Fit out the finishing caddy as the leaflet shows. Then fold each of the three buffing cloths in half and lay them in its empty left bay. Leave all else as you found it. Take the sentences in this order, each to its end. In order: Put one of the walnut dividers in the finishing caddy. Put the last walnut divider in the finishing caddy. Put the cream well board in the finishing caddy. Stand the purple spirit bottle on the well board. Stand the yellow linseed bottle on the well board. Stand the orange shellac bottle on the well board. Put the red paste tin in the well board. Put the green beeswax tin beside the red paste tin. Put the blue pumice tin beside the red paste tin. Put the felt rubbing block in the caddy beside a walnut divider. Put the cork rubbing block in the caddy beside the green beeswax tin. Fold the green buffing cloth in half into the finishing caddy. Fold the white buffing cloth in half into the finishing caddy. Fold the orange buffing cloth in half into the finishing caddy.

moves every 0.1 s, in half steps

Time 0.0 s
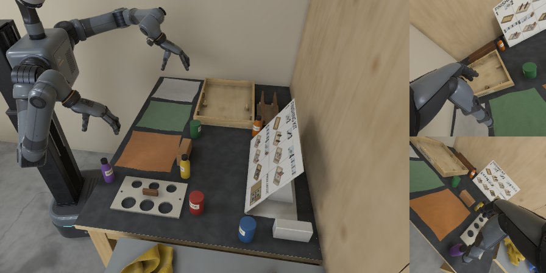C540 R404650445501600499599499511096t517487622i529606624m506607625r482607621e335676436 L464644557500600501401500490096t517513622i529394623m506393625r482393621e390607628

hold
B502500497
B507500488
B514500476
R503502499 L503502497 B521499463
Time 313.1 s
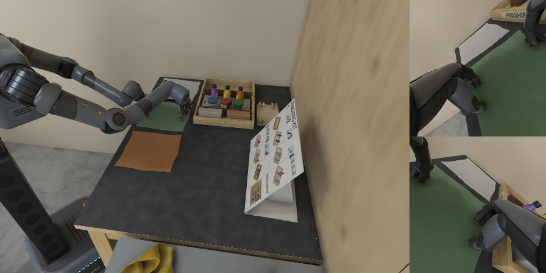C540 R472706548498600502517499599044t517517624i526577625m506576624r487540567e412652458 L424708556502600501482501402044t517484624i526423625m506423625r487460566e332645557

Rm500502501
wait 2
Rt500503500i500499500m500499500 Lt500497500i500501500m500501500
Rt501507499i500497500m500497500r500500499 Lt501490499i500504500m500504499r500500498
Rt501512498i500495499m500495499r500500497 Lt501484497i499507499m500508498r500500497
Rt501512498i500495499m500494499 Lt501483497i499508499m500509498
Rt501516497i499493499m500491498r500500497 Lt502480495i499509498m500510498r500500497
Rm500491498r500500497 Lt501489497i500506499m500506499r500500497
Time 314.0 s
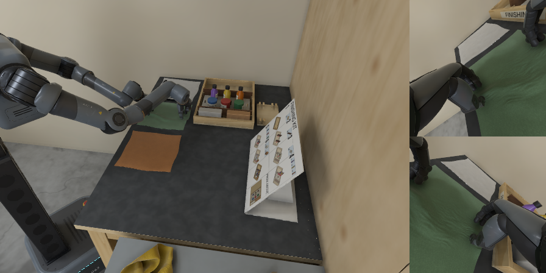C540 R472707549498600502517498599031t517526623i526572624m506575624r487540564e412652458 L424709556502600500482500402024t517471622i526430624m506430623r487460564e332645557

Rt500507499m500492499r500500497 Lt500498500i500504500m500502500
Rt500500501m500495500r500500497 Lt499505502m500500501r500500497
R500510496t500496502r500500497 L499506497t499507503i500501501m500499502
Rt500495502i500499501m500499501r500501498 L499508497r500499498
hold
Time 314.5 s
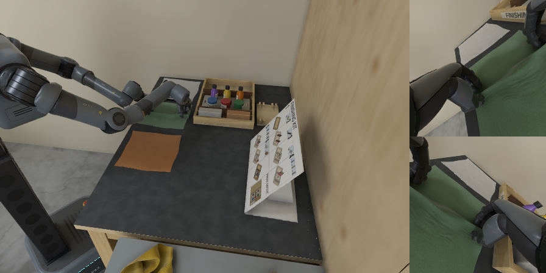C540 R472707549498600502517498599017t518534622i525568624m506568623r487541559e412652458 L424709557503600500482501402019t517469622i525433624m506434623r487459559e332645557

Rt499495501r500501501 Lt500503501r500499501
Rt499495501r500500502 Lr500500502
Rt499493501i500501500m500502501r500500504 Lt500505501i500499500m500497501r500501504
Rt499491501i500503500m500503501r500499506 L499508497t500508501i500497500m500495501r500501505
Rt499491501m500504501 Lt500509501i500496500r500500506
Rt499490501i500503500m500504501r500499504 Lt499509501m500494501r500500504
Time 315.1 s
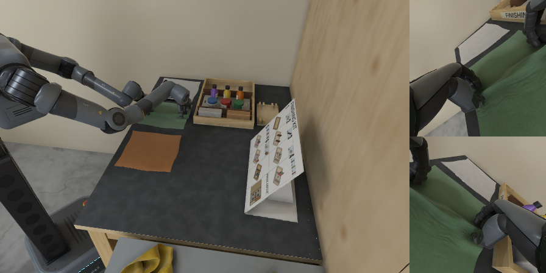C540 R471707549498600502517498599023t517529623i526569624m506568624r487540565e412652458 L424709556503600500482501402023t517471622i526431624m506433623r487460565e332645557

Rt499490501i500503500m500504501r500500502 Lt499509501i500497500
Rt499492501i500500501m500502501 Lt499507502i500500501m500497502
Rt500496501i500501500 Lt499504501i500498500m500497501
R500510496t500502500i500498500m500499500r500500499 L500508500t500497500i500501500m500500501r500500499
Rt501508499i500496499m500497499r500500497 L500508500t500492498i500504499m500503499r500500497
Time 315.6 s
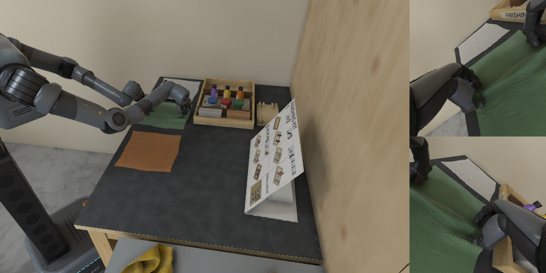C540 R471707549498600502517498599027t517527623i526570624m506569624r487540566e412652458 L424709556503600500482501402026t517473623i526430624m506431624r487460566e332645557

Rt501515496i499492498m500493498 Lt501486497i499507499m500506499
Rt502523493i499489497m500489496r500500497 Lt502480494i499509498m500509497r500500497
Rt502524492i499490498m500489497r500500497 Lt502480493i499510497m500512496r500500497
Rt502516495i499491498m500492498r500500497 Li499508498m500510497r500500497
R500508496t501506499r500500497 Lt500496499i500506499m500505499r500500497
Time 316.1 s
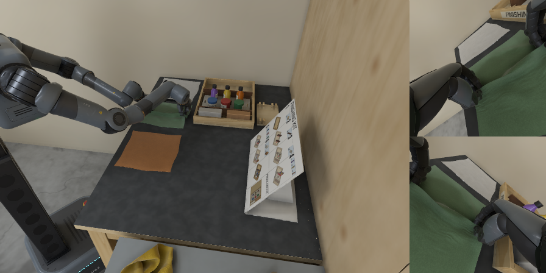C540 R471707549498600502517498599000t518547617i525561623m506559621r487540562e412653458 L424709557503600500482501402000t518455618i525438623m506440621r487460562e332645557

Rt500501500i500495499m500497500r500500497 L499506497t500499501i500505500m500502501r500500497
R500510496t500497502i500496500m500499501 L499508497t500503502i500503500m500501501
Rt499495503i500497500m500500501r500501497 Lt499505503m500500501r500499498
Rt499493503i500499500m500501501 Lt499506503i500501500r500499498
R500512496i500499500m500501501r500501499 Lt499506502m500499501r500499499
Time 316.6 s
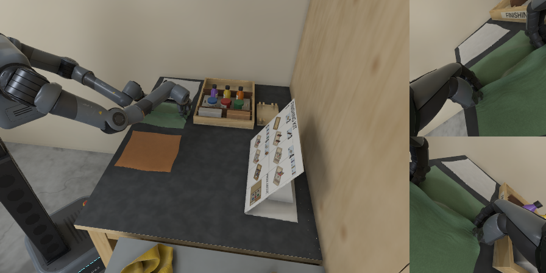C540 R471707549498600502517498599001t518542621i525561623m506558623r487541557e412652458 L424709557503600500482501402003t518459621i525438624m506441623r487459558e332645557

Rt499495502i500500501 Lr500499500
Rt499494502i500500501m500503501r500499504 Lt499506501i500500501m500498501r500501504
Rt499493502i500502501m500503502r500499509 Lt499505502i500498501m500497502r500501509
Rt500499501i500501500m500500501 Lt500500501i500499500m500499501
Rt500501500r500500502 Lt501495499i500502499m500502500r500500502
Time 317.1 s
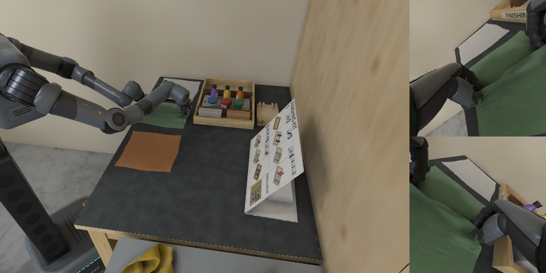C540 R471707549498600502517498599006t517539622i525562624m506560624r487540565e412652458 L424709556503600501482501402008t517462623i525437624m506439624r487459566e332645557

R501512498m500499500r500500497 L500508500t501495498i500503499r500500497
Rt500504498i500498499m500497499r500500497 L500508500t501490497i500505499m500505499r500500497
Rt501510497i500495499m500494498r500500497 Lt501487495i499507498m500507497r500500497
Rt502517493i499491497m500491496r500500497 L499508497t502483493i499509497m500510496r500500497
R501510494t503519492i499490497m500490496 Lt502481491i499510496m500511495
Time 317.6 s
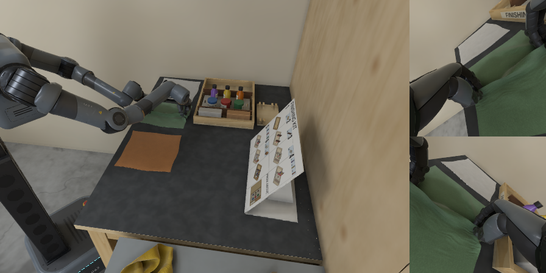C540 R471707549498600502517498599000t518545620i525560623m506557622r487540560e412652458 L424709557503600500482501402000t518457621i525440623m506442623r487459561e332645557

Rt502517492i499490497m500491496r500500497 L499508497r500500497
Rr500501498 Li499511496
Rt502517492i499489497m500490496r500501498 Lr500499498
R500512496 Lt502481491
Ri499489496r500501499 Lm500510496r500499499
Rt503518491i499488496m500489495 Lr500499499
Rr500501499 Lr500499499
Rr500501499
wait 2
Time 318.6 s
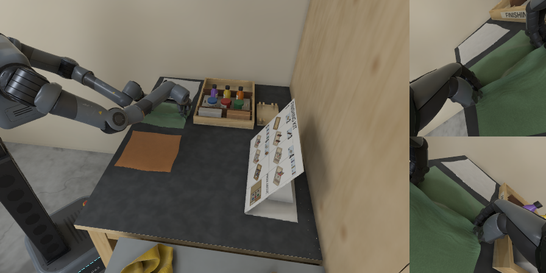C540 R471707549498600503517498599000t518545621i525559624m506556623r486543556e412652458 L424709556503600500482501402000t518456621i525440623m506442623r486457557e332646557

L500500500t502484493i499510497m500509496
R501512494 Lt501497498i500503499m500501499r500501504
L501498503t499513502i500495501m500492501r500500507
L503496503t499518503i501492501m500489502r500502509
L503496508t499519503i501491501m500490502
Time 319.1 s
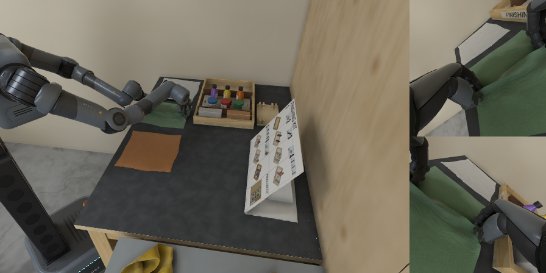C540 R471707549498600503517498599000t518545621i525559624m506556623r486543556e412652458 L424708557502600500482500402012t517465622i525437624m506437624r487458563e332645557

L502498510t500510501i500495500m500495501
L503500512t500503500
L503502512
L501502512
L502502510
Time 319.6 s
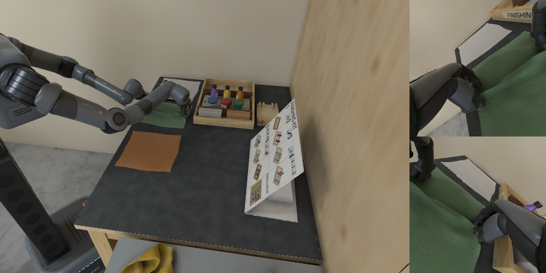C540 R471707549498600503517498599000t518545621i525559624m506556623r486543556e412652458 L424708560502600500482500402027t517475624i525432624m506432625r487460566e332645558

L502504505
L501504503
L502504501
hold
Lt500499500
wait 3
L502506501t500498500
hold
hold
L500508500
Lm500498501
Li500499500m500499500
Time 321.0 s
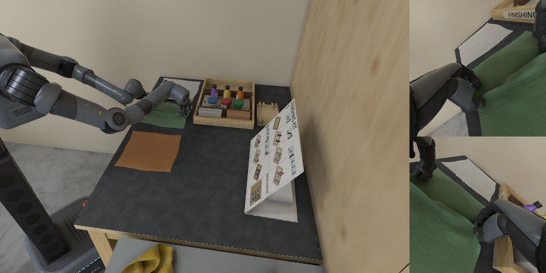C540 R471707549498600503517498599000t518545621i525559624m506556623r486543556e412652458 L424709561502600500482500402027t517475624i525432624m506432624r487460566e332645558

L502508501t501491498i500502500m500503499r500500499
Lt501485496i500506499m500506498r500500497
Lt502479494i499508498m500509497
L501506503500500500500t503476492i499511497m500511496r500500497
Rt503519491 Lt502483494m500509497r500500497
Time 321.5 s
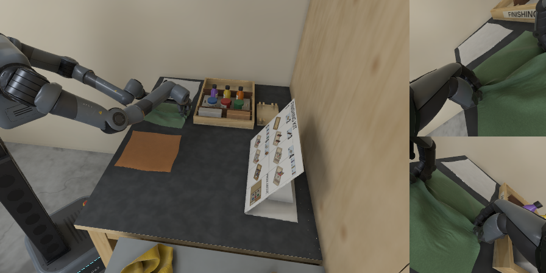C540 R471707549498600502517498599000t518545621i525559624m506555623r486543556e412652458 L424709561503600500482500402001t518456619i525438623m506440621r487460563e332645558

L499506497t501491497
Lt501495498i500506499m500504499r500500497
Lt500499500i500504500m500503500
Rm500489495 L501508498t500502501i500503500m500502500r500499497
Lm500502500
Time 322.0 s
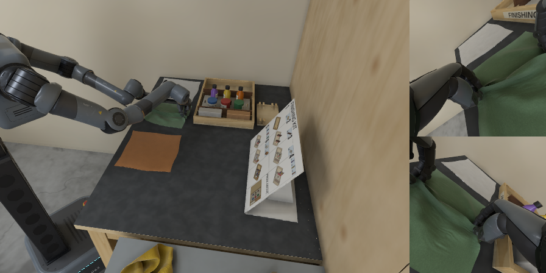C540 R471707549498600503517498599000t518545621i525559624m506556623r486543556e412652458 L424709561503600500482501402002t518458620i525439623m506441622r487459559e332645558

Lt500501501i500502500m500501500r500499498
Lt500496499i500504499m500503499r500499499
Lt501491497i499506499m500505499r500499499
Lt502484493i499510497m500509497
Lt502483492i499511496m500510496
L500508496t502482492i499512496m500510496
hold
Lt503481492
Li499513496m500511496
Lm500511495
Lt503481491
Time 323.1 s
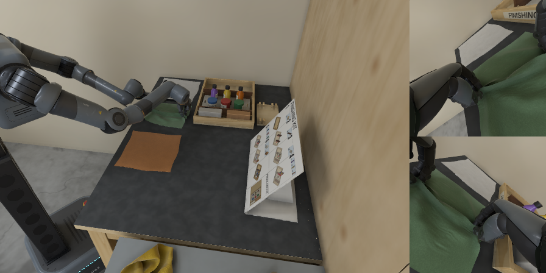C540 R471707549498600502517498599000t518545621i525559624m506555623r486543556e412652458 L424709561503600500482501402000t517457621i525440624m506443624r486458557e332645558

Lt503480491i499514495m500512495
L500508496
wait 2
R500506496 L500502496t503479490
R500498496 L500494496
R502486496 L499482497
R503472499 L499468497i499514495m500512494
R501458503 L499458497
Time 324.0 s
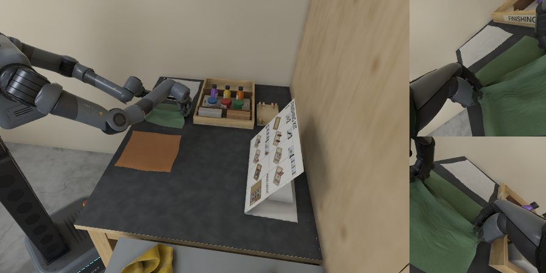C540 R472703548498600502517499599000t518545621i525559624m506555623r486543556e412652457 L424704560502600500481500402000t517458621i525440624m506443624r486458557e331644559

R500452504498500499500t503520491i499488496 L499454497
R499452506 L498452499m500512494
R500452504t503520490i499488495 L498452499499498502500
R500450504t503520490i499487495m500488494 L500450500e503480512
R501450503 L499448497
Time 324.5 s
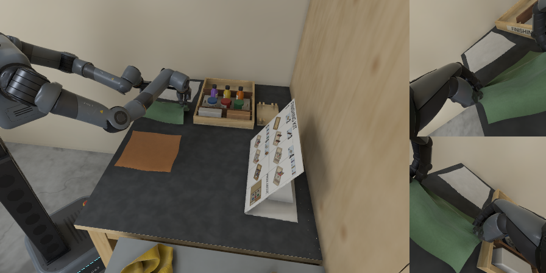C540 R472691550498600501517500599000t518545621i525559624m506555624r486543556e414650457 L424692560502600499482500402000t517458621i525440624m506443624r486458557e332641562

R501450503 L500450496
R501450503 L500452496
R502452501 L502450496
R502454501 L500452496
R503454497 L501454492
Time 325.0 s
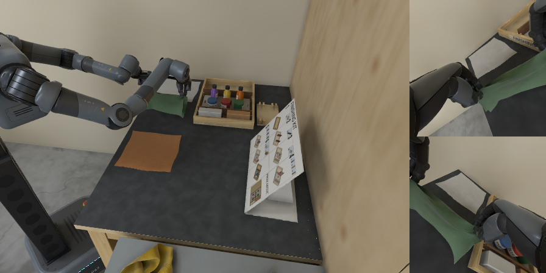C540 R472678550498600501517500599000t518545621i525559624m506555624r486543556e417647457 L424679559502600499483500402000t517458621i525440624m506443624r486458557e333637563

R503456493497500501500 L504456486e513480501
R506460487 L506458481
R508462482 L505462478
R509464475 L507466475
R510466472500498500500 L509466469
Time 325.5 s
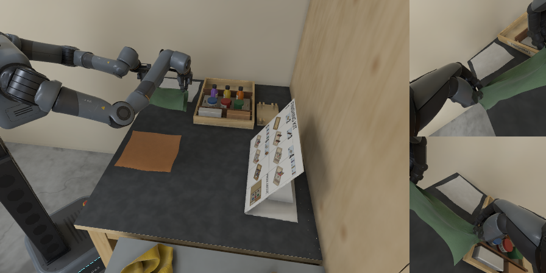C540 R474666545498600500517501599000t518545621i525559624m506555624r486543556e420644455 L426667553502600499483500402000t517458621i525440624m506443624r486458557e337633562

R512468468 L511468465e525474489
R512470464 L513470462500498500500e523464493
R513470462 L513472462e526460492
R514470463 L513472462e525460489
R514470463 L513470462e523458488
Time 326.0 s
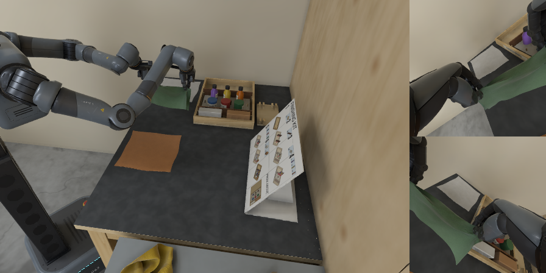C540 R478657535498600500516501599000t518545621i525559624m506555624r486543556e422642450 L430659543502600499483500401000t517458621i525440624m506443624r486458557e344624559

R512472464 L511470461e524456486
R511474465500498500500 L512474464e522458486
R512476468 L511476465e520460485
R510478472 L509476469498498499500e517462486
R509480475 L507480475e516460488
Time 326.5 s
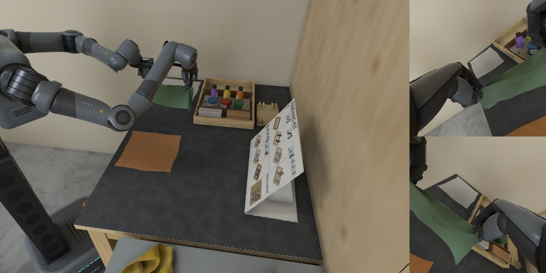C540 R480651527498600500515500599000t518545621i525559624m506555624r486543556e424640445 L433652534502600499484499401000t517458621i525440624m506443624r486458557e349613555

R507484479 L506484481e511468490
R505486483 L505486485e509476491
R503490488 L504490486e505478493
R503494493 L502492490e504482495
R502496496 Le503490497
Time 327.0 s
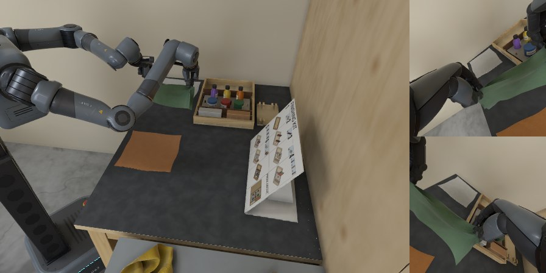C540 R482648523498600500515501599000t518545621i525559624m506555624r486543556e425639443 L434649530502600499484499401000t517458621i525440624m506443624r486458557e351605553

R501498498
hold
hold
hold
hold
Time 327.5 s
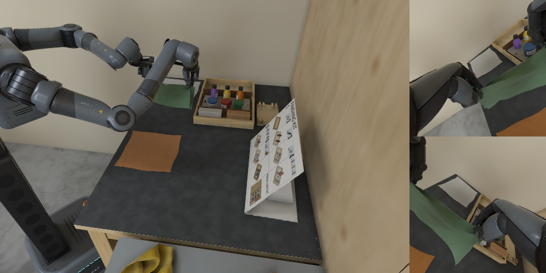C540 R482648523498600500515501599000t518545621i525559624m506555624r486543556e425639443 L434649530502600499484499401000t517458621i525440624m506443624r486458557e351605553

hold
hold
hold
hold
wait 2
B503500500
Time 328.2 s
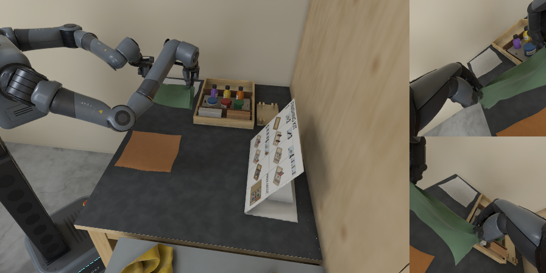C540 R482648523498600500515501599000t518545621i525559624m506555624r486543556e425639443 L434649530502600499484499401000t517458621i525440624m506443624r486458557e351605553

B510500500
B519500500
B528500500
B535500500
B542500500
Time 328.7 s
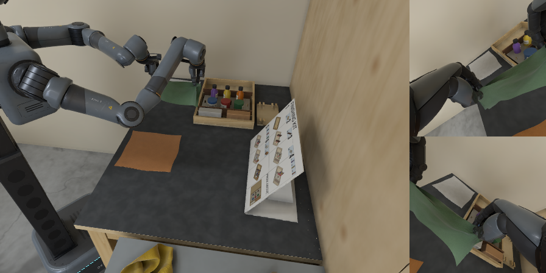C540 R490648530498600500515500599000t518545621i525559624m506555624r486543556e433639451 L443649538502600499484499401000t517458621i525440624m506443624r486458557e360605561

B549500500
B554500500
B558500500
B561500500
B564500499
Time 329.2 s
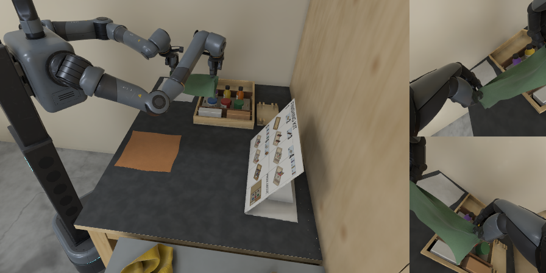C540 R512648551498600500515501599000t518545621i525559624m506555624r486543556e455639471 L465649558502600499484499401000t517458621i525440624m506443624r486458557e382605581

B564500499
B565500499
L500500500 B562500499
B560500499
B556500499
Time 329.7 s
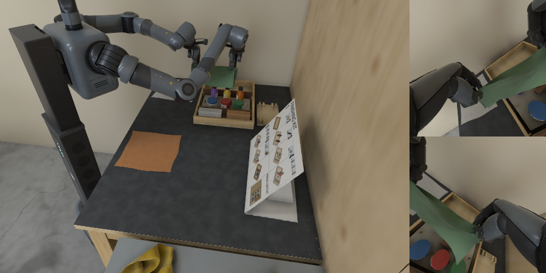C540 R536648572498600500516501599000t518545621i525559624m506555624r486543556e481639494 L488649579502600499484499401000t517458621i525440624m506443624r486458557e408605604

B552500500
B545500500
B539500500
B532500500
B524500500
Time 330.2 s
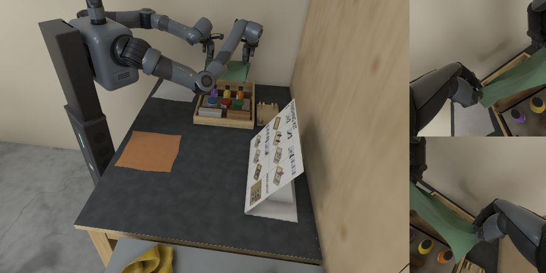C540 R556648590498600500516501599000t518545621i525559624m506555624r486543556e498639510 L508649597502600498484499401000t517458621i525440624m506443624r486458557e425605620

B516500500
hold
hold
hold
hold
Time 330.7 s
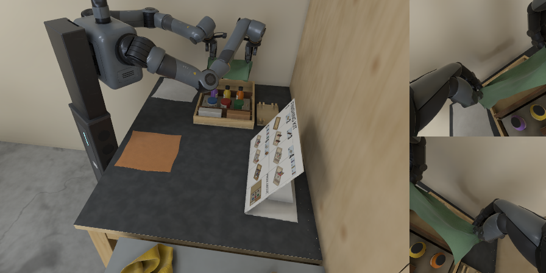C540 R558648592498600500516501599000t518545621i525559624m506555624r486543556e501639513 L511649600502600499484499401000t517458621i525440624m506443624r486458557e428605623

hold
hold
hold
hold
hold
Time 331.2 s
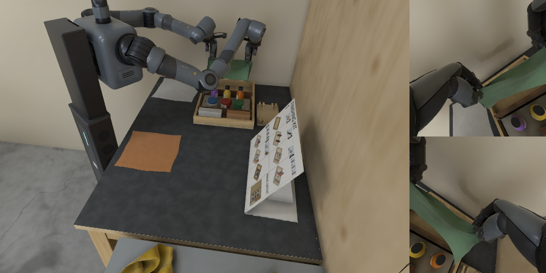C540 R559648592498600500516501599000t518545621i525559624m506555624r486543556e501639513 L511649600502600499484499401000t517458621i525440624m506443624r486458557e428605623

hold
hold
hold
hold
hold
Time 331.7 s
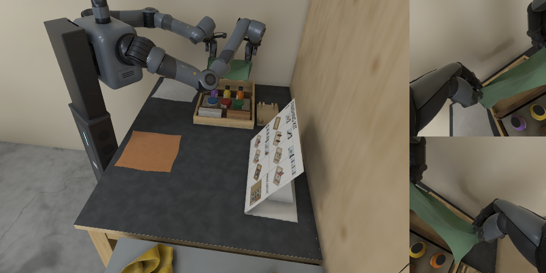C540 R559648592498600500516501599000t518545621i525559624m506555624r486543556e501639513 L511649600502600499484499401000t517458621i525440624m506443624r486458557e428605623

hold
hold
hold
hold
hold
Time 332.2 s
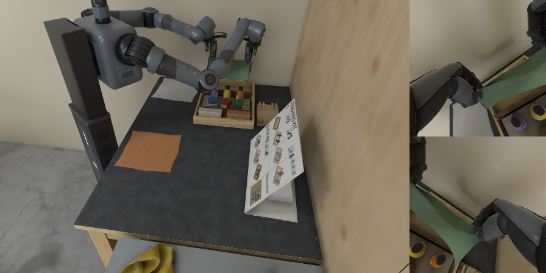C540 R559648592498600500516501599000t518545621i525559624m506555624r486543556e501639513 L511649600502600499484499401000t517458621i525440624m506443624r486458557e428605623

hold
hold
hold
hold
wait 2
R499504502 L500504500
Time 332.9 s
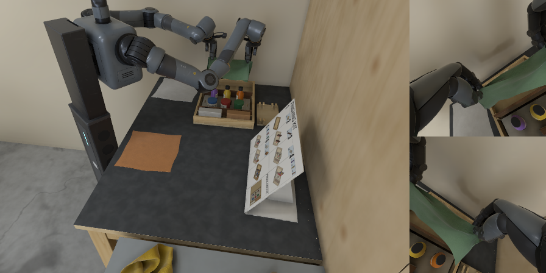C540 R558648592498600500516501599000t518545621i525559624m506555624r486543556e501639513 L511649600502600499484499401000t517458621i525440624m506443624r486458557e428605623

R500512504500498500500 L501512503500498500500e500492500
R502520510500496500500 L502522505500496500500e500486500
R503526512500496500500 L504526506501496498500e500484500
R504532515500496500500 L503534508501496498500e503484499
R504536515501494498500 L503536508500494500500e505484493
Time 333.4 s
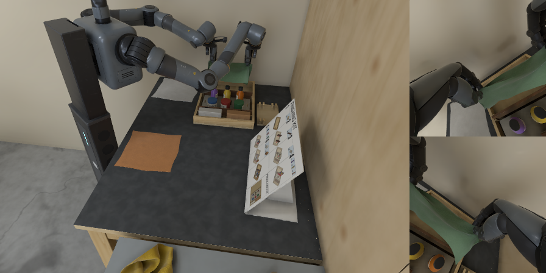C540 R559653595498600500513501599000t518545621i525559624m506555624r486543556e500640515 L511654601503600499486499401000t517458621i525440624m506443624r486458557e428602623

R504538515501494498500 L503538508500494500500e506490492
R503540512 L502540505501496498500e505504493
R502542510502496501500 L502542505503496499500e504514491
R500542509 L500542504
R501540507501498498500 L501542503500498500500
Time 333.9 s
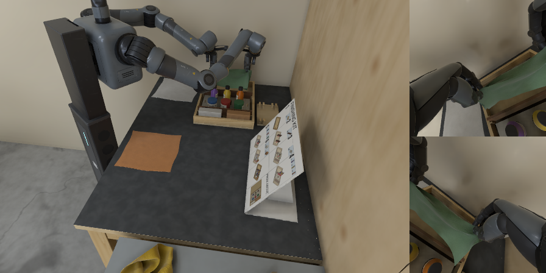C540 R560664598498600500509500600000t518545621i525559624m506555624r486543556e499642517 L512665603503600500491501400000t517458621i525440624m506443624r486458557e429603621

R501542503 L499542502
R500540500 L500540500
R498538499 L501536498
R498534499 L498534499
R500530500 L499530502
